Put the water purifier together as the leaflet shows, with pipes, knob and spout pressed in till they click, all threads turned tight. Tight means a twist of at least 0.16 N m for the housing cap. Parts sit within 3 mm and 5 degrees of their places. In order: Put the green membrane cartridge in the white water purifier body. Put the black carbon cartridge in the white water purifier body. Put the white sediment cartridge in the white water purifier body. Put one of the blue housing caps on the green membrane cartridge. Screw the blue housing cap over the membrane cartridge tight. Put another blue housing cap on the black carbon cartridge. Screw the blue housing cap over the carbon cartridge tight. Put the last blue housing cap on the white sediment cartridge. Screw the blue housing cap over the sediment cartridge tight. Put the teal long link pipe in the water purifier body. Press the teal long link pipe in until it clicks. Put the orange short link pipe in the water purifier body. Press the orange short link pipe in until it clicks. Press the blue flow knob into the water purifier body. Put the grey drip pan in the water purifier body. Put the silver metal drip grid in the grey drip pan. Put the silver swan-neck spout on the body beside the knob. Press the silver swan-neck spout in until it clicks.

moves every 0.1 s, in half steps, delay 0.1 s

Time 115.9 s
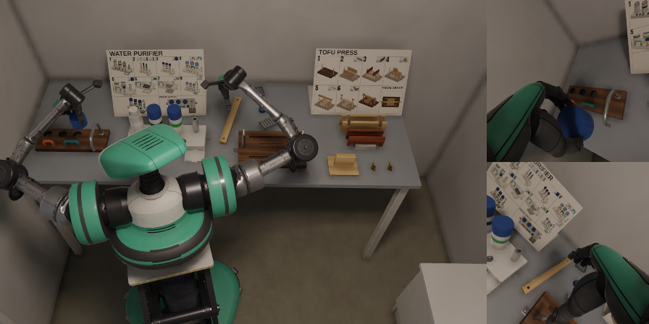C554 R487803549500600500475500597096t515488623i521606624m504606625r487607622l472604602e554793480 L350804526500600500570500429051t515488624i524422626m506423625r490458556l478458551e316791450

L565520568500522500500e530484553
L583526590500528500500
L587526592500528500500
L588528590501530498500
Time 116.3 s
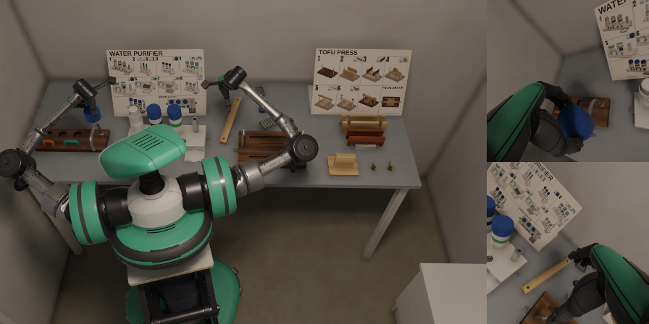C554 R487803549500600500475500597096t515488623i521606624m504606625r487607622l472604602e554793479 L362808539500600500559500419051t515488624i524422626m506423625r490458556l478458551e321789458

L586528587501532498500
L584532587502536499500e555506559
L582538586502536499500e558516556
L575550582502534499500t502483498r500499500e556528549
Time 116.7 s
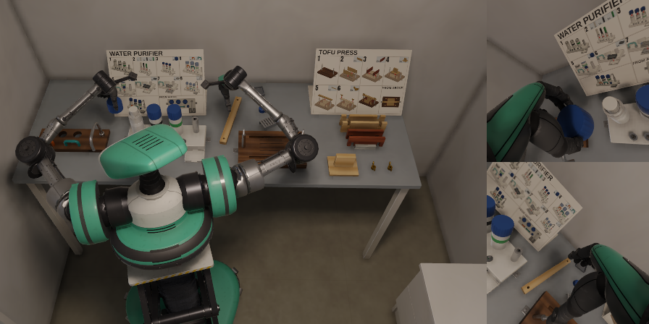C554 R487803549500600500475500597096t515488623i521606624m504606625r487607622l472604602e554793480 L379814556500600499539499408051t515488624i524422626m506423625r490458556l478458551e332791472

L566560571502528499500
L541544542
L518520516502506499500
Lm499508499
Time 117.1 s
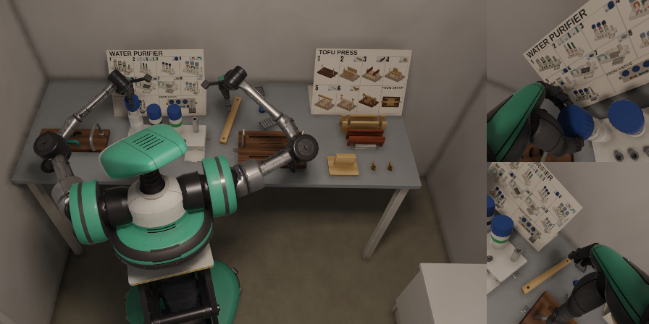C554 R487803550500600500475500597096t515488623i521606624m504606625r487607622l472604602e554793480 L390823568500600500525500403051t516488624i524422626m506423625r490457556l478458551e343795480

hold
hold
hold
L496506501
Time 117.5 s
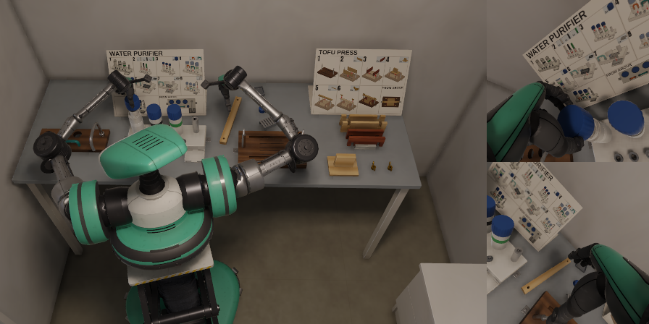C554 R487803549500600500475500597096t515488623i521606624m504606625r487607622l472604602e554793480 L390823568500600500524500403051t516488624i524422626m506423626r490457556l478458551e342796480

L492514500
L492524498
L496532499t500483498
L500546500
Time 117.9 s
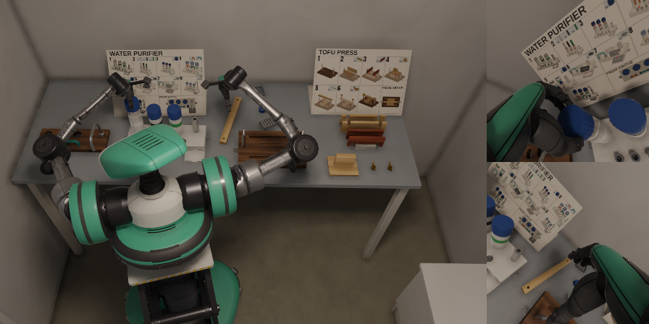C554 R487803549500600500475500597096t515488623i521606624m504606625r487607622l472604602e554793480 L389827568500600500524500403051t516488624i524422626m506423626r490457556l478458551e342797480

L500552500502506501500
L502538501500538500500
L500516500500574500500e470512476
L500500500501596498500
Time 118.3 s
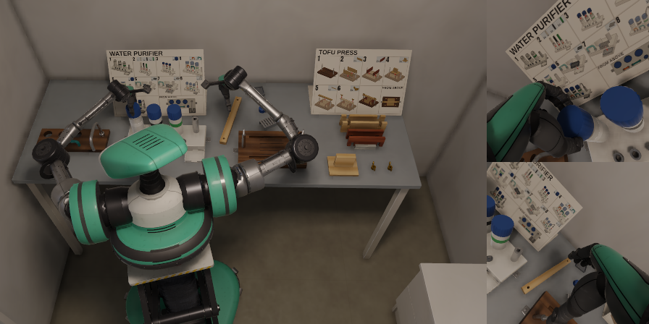C554 R487803549500600500475500597096t515488623i521606624m504606625r487607622l472604602e554793480 L389835568500600500508500400051t515489624i524423626m505423626r490457556l478458551e340802478

L500500500501596498500
L502500501501564498500
hold
L500500500501504498500
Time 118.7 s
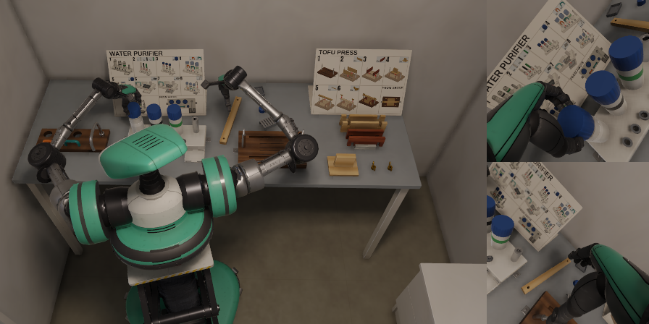C554 R487803549500600500475500597096t515488623i521606624m504606625r487607622l472604602e554793479 L389835568500600501457500410051t516489624i524423626m505423626r490457556l478458551e336804475

Lt499483498m501507498
hold
Lt499491499i500505499m500504499
L500502500t501500500i499500500m499500500
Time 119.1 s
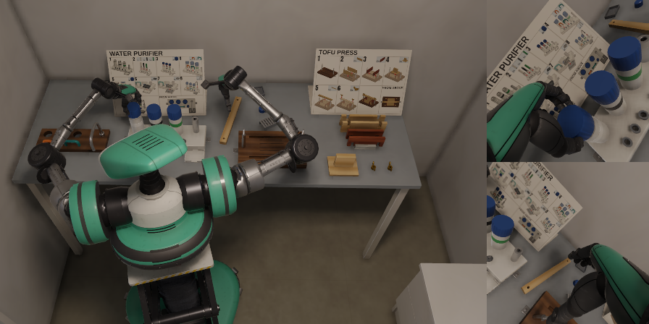C554 R487803549500600500475500597096t515488623i521606624m504606625r487607622l472604602e554793480 L389835568501600501456501410051t515489624i524423626m506423625r490457556l478458551e336804475

Lt501501500i500499500m499499500
Lt501501500i500498500m500498500
Lt500501500i500498500m500498500
L500500500t500502500i500497500m500497500
L495488496513494506500t500508500i500491500m500490500r500502503l500501503
L485468489535482515500t499506500m501491500r500503504
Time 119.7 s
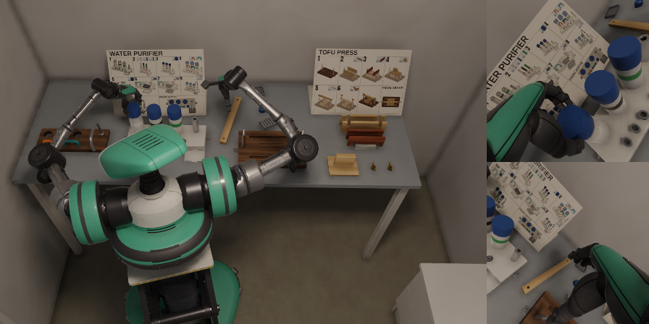C554 R487803549500600500475500597096t515488623i521606624m504606625r487607622l472604602e554793480 L389835568501600501456501410057t516492624i524420626m505420626r490457556l478458551e336804475

L480466475550474520500t499502500r500501505l501502506
L488488459550474520500t499498500r500501503l500501503
L496514459538482514500l500500503
L501528477r500500502l500500502
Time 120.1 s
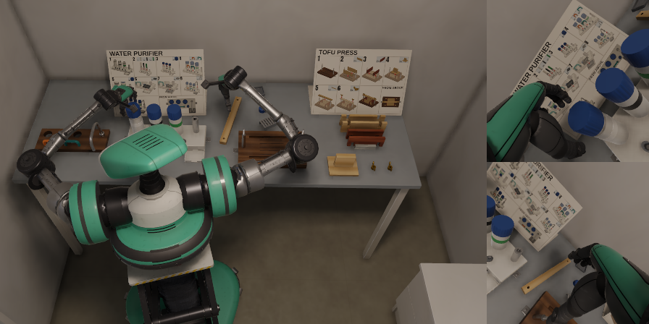C554 R487803549500600500475500597096t515488623i521606624m504606625r487607622l472604602e554793480 L386831564488595528468522408070t515496624i524412626m506412626r490459561l478460556e328805467

L512528489r500500502
L532520483r500500502e506504506
L535518462498500501500i501501500r500500502l501500501e500502500
L513516443r500500502e484500478
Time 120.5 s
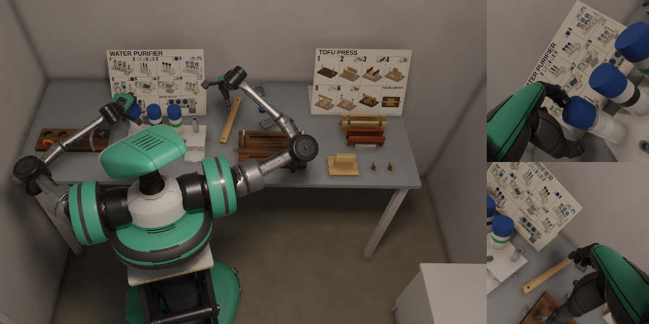C554 R487802549500600500475500597096t515488623i521606624m504606625r487607622l472604602e554793480 L388834560484592536471531409070t515495624i522409625m506411626r490460563l478460558e326808464

L477514445i503505500r500500502
L445512462i502508501m500502500l500501501
L432512496i501510501m500503500
L436512533i499511501
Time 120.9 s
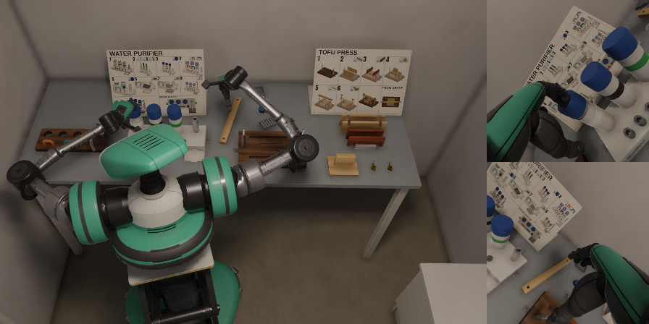C554 R488803549500600500475500597096t515488623i521606624m504606625r487607622l472604602e554793479 L386835551485592537470532410072t515495624i525405625m506410626r490460565l479460559e321808457

L461514559i498511501
L495516570i498510501
L529516557i498510501
L553518533e538500553
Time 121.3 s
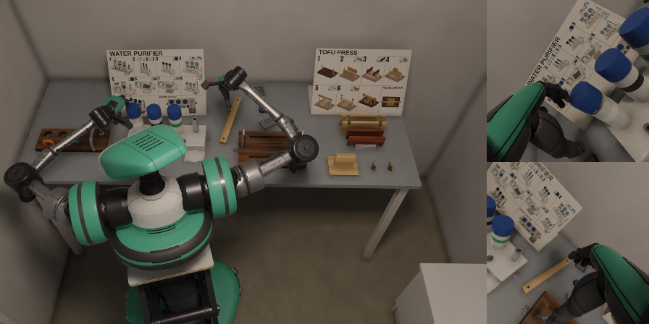C554 R487802549500600501475499597096t515488623i521606624m504606625r487607622l472604602e554793479 L379834559485592537470532410068t515495624i525411625m506412626r490460566l479461559e321807458

L558520501
L552520468
L527520446i502502500
L495518436i502503500
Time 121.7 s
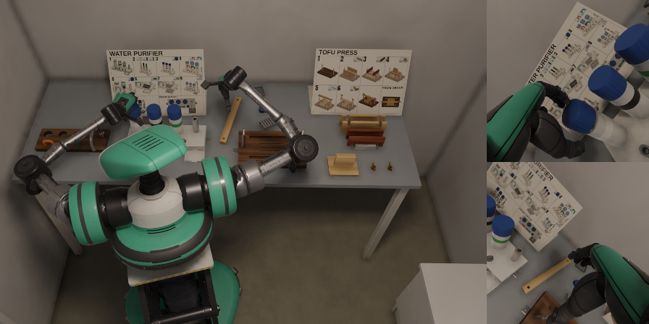C554 R487803549500600500475500597096t515488623i521606624m504606625r487607622l472604602e554793480 L389834560485591537471532410067t515495624i521414626m506412626r490460566l479461559e326808465

L461516448i503505500
L437514474
L433514509i501509500
L443516543i499509500e497492497
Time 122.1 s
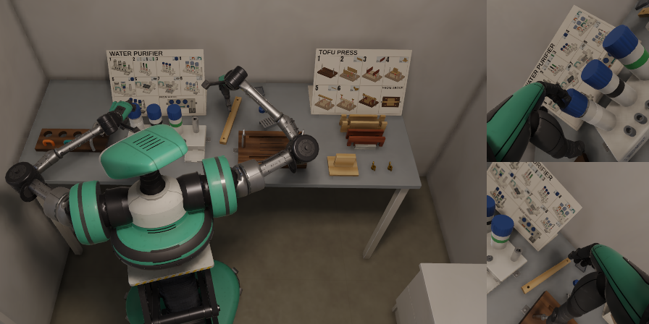C554 R488802549500600500475500597096t515488623i521606624m504606625r487607622l472604602e554793480 L385835551485591538470532410069t515495624i526409625m506412626r490460566l479461559e320808456

L474516565
L510516570i499507501
L541516550i499507501
L559518520i499505501
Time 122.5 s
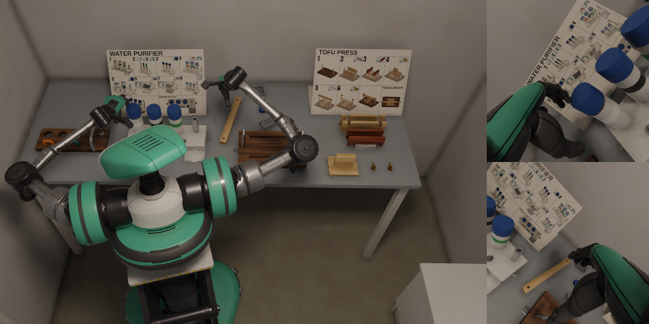C554 R487802549500600501475499597096t515488623i521606624m504606625r487607622l472604602e554793479 L380835561485592537470532410067t515495624i525414625m506412626r490460566l479461559e322807459

L559520487i500502501
L545520455i501500501
L517518438e484500478
L481516438i502502500e467494457
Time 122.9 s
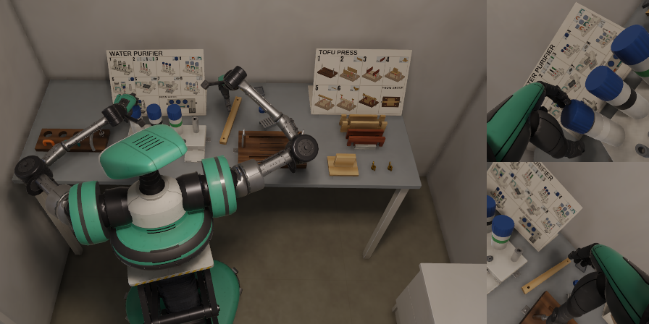C554 R487803549500600500475500597096t515488623i521606624m504606625r487607622l472604602e554793480 L390835559484591537471532410067t515495624i522413626m506412626r490460566l479461559e326809464

L452514458i502506500e463492449
L433514488i501508500e470494455
L434514524i500509500
L452514554i499509500
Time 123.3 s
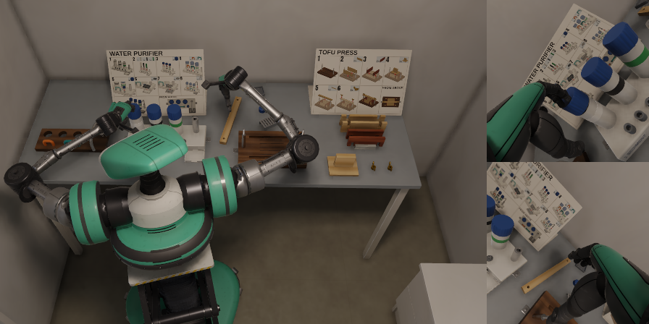C554 R488803549500600500475500597096t515488623i521606624m504606625r487607622l472604602e554793479 L384835551485592537470532410069t515495624i525409625m506412626r490460566l479461559e320808455

L488516567m500499500
L524516564
L543516536
L547518498i499504501
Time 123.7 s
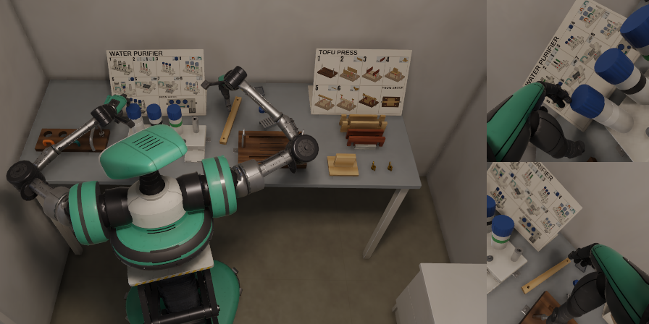C554 R487802549500600501475499597096t515488623i521606624m504606625r487607622l472604602e554793479 L381835561485592537470531410067t515495624i524414625m506412626r490460566l479461559e323808460

L536518478i500501501
L520516481
hold
Li502506501
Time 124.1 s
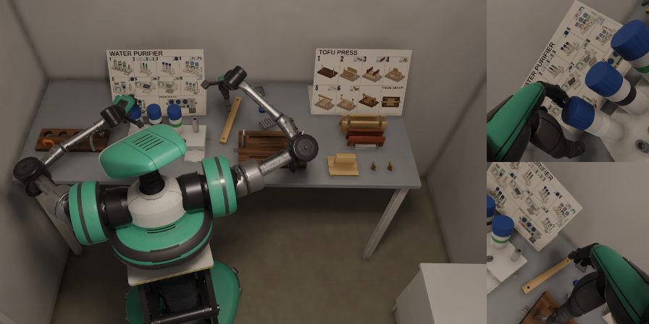C554 R487803549500600500475500597096t515488623i521606624m504606625r487607622l472604602e554793480 L388836560484592537471532410069t515495624i522410625m506411626r490460566l479461559e325809463

Li502507501
L504512495
L513514477i503508500e497496497
L517514457e491496489
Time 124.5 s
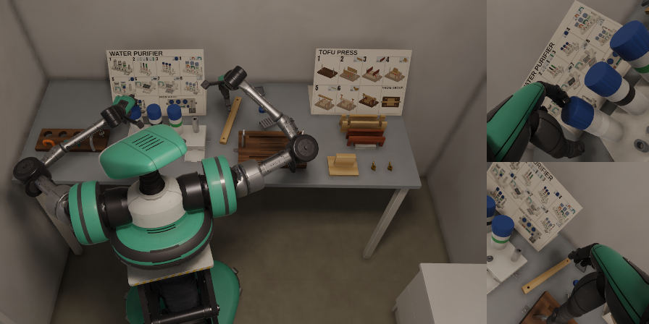C554 R487802549500600500475500597096t515488623i521606624m504606625r487607622l472604602e554793479 L388836560484592537471531410069t515495624i522410626m506411626r490460566l479461559e325809463

L493512448e478496470
L463510455i502511500e469496457
L453494483i501512500
L465480519i500513500
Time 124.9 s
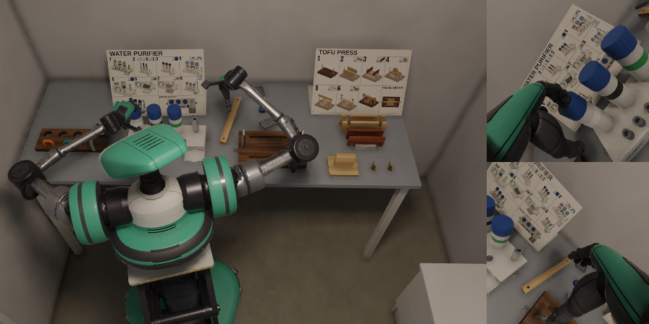C554 R488803549500600500475500597096t515488623i521606624m504606625r487607622l472604602e554793479 L387836551484592537471532410070t515495624i526408625m506411626r490460566l479461559e321808458

L497478564i499510500
L527486590494498498500i499498500
L535502578481484488500i498493500
L523512547467470477500i499492500
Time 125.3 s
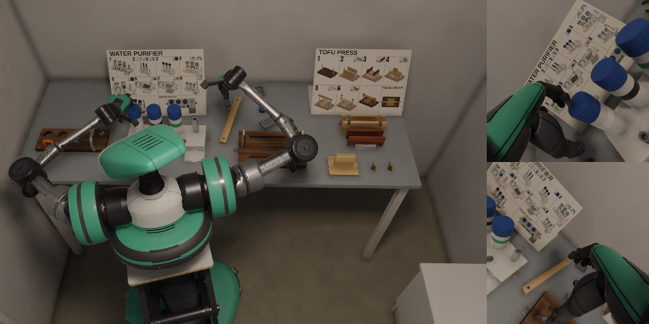C554 R487802549500600500475500597096t515488623i521606624m504606625r487607622l472604602e554793480 L385833561484593534471529409064t515495624i525420625m506411626r490460566l479461559e325807464

L513516525456460472500e556486557
L508518515454458471500
L506512508470472480500
L503506503488488492500
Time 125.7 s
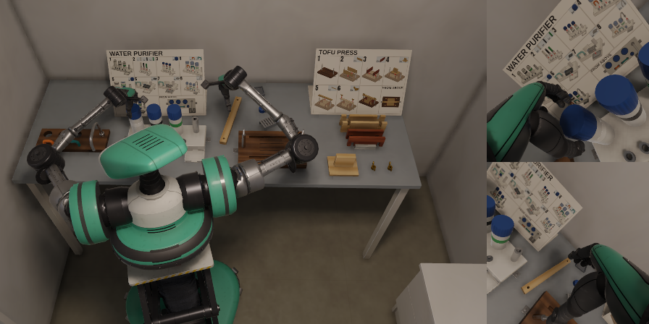C554 R487803549500600500475500597096t515488623i521606624m504606625r487607622l472604602e554794480 L389836567496600505498505400068t515495624i524412625m506411626r490460566l479461559e337805476

hold
hold
hold
hold
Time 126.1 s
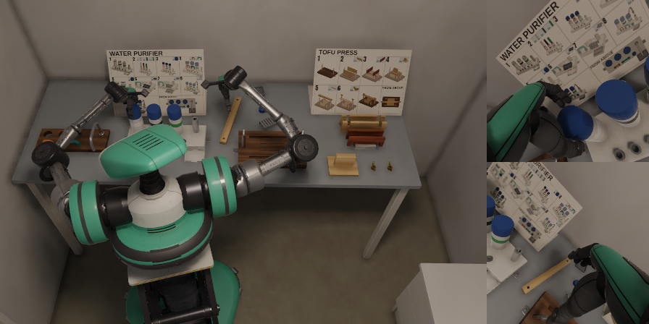C554 R487803549500600500475500597096t515488623i521606624m504606625r487607622l472604602e554794480 L389837567500600500503500400068t515495624i524412625m506411626r490460566l479461559e339805477

hold
L498500499
hold
hold
hold
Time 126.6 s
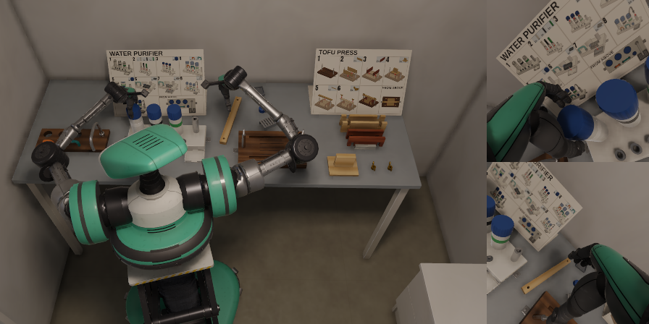C554 R487803549500600500475500597096t515488623i521606624m504606625r487607622l472604602e554794480 L389837567499600500503500400068t515495624i524412625m506411626r490460566l479461559e338805477

Lt500495500i500505500m500505500
hold
Lt500495500i500505500m500505500
Lt500495500i500505500m500505500
Li500505500m500505500
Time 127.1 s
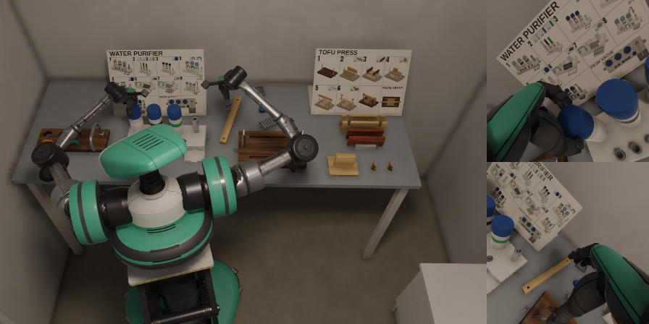C554 R487803549500600500475500597096t515488623i521606624m504606625r487607622l472604602e554794480 L389837568499600500503500400059t515491624i524417625m506416626r490460566l479461559e338805477

L500500500t500501500i500505500m500505500
Li500501500m500505500
Lt500499500m500501500
Lt501491500i499503500m500502499r500500499l500500499
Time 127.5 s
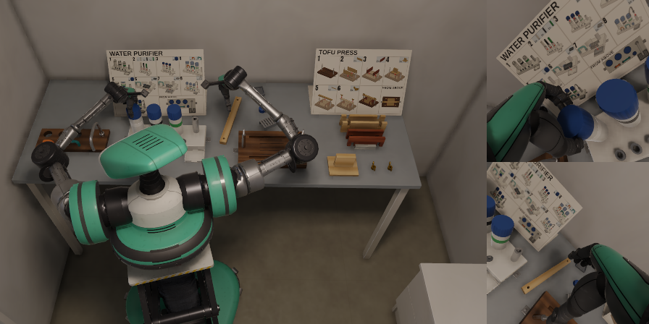C554 R487803549500600500475500597096t515488623i521606624m504606625r487607622l472604602e554794480 L389837568499600500503500400055t515491624i524421625m506421626r490460566l479461559e338805477

Lt501485499i499507499m500506498r500500497l501500497
Lt501481498i499509499m500509498
Lt501483498r500500497
L500500500500514500500t501482498i499510499m500510498r500500497l501499498
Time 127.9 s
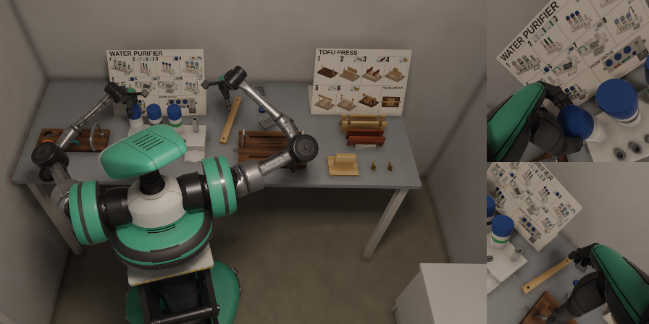C554 R487803549500600500475500597096t515488623i521606624m504606625r487607622l472604602e554794480 L389837567499600500503500400052t515488624i524422625m506422625r490460563l479461557e338805477

L500500500501538498500l501500498
L500500500501560498500r500500497l500500498
L501500498501568498500r500500497l500500498
L502500499500570500500
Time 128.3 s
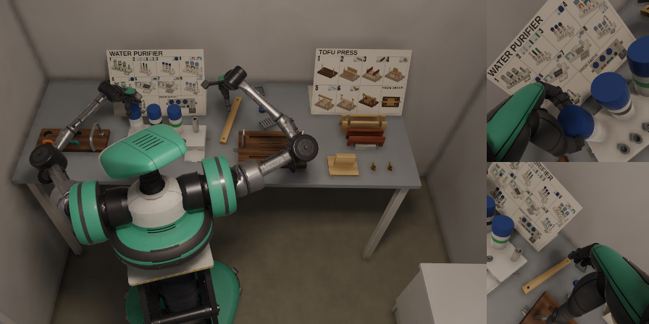C554 R487803549500600500475500597096t515488623i521606624m504606625r487607622l472604602e554794480 L389837568500600500475500403051t518488625i523422625m506423625r491460560l479461554e337806475

L503500497500570500500t496482497m500508498r499499498l500499498
L503500497501562498500
L501498498500478500500t493482497m501508498r500499498
Lt491483497i501512498r500499499l500499499
